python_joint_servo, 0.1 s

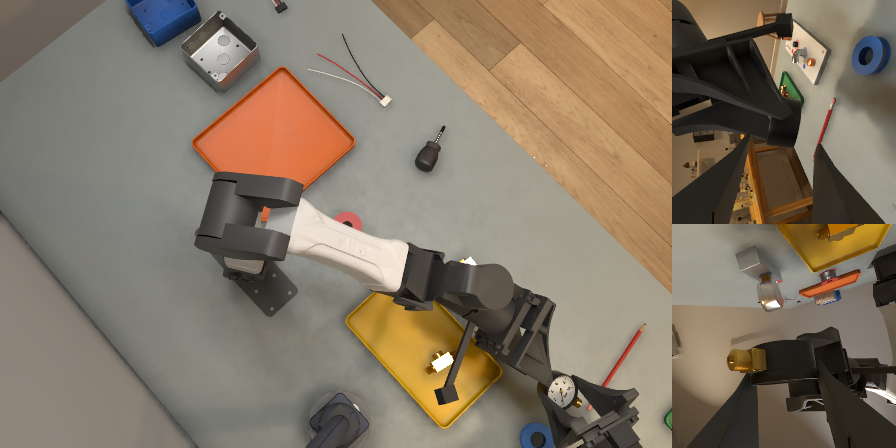R joints -6 -29 136 50 21 -61, 265 -176 955, 23 91 -33, -96 28 9, 51. L joints 56 2 128 -18 76 78, 252 -131 964, 31 -88 -37, -1 38 -92, 56. Camera 40 53 1970, 15 16 -98, 74 -68 0
right.servo_j([-0.105, -0.500, 2.370, 0.880, 0.370, -1.059])
right.gripper.move(0.051)
left.servo_j([0.977, 0.034, 2.228, -0.305, 1.334, 1.354])
left.gripper.move(0.056)

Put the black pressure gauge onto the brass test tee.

right.gripper.move(0.041)
left.servo_j([0.990, 0.116, 2.170, -0.333, 1.344, 1.366])
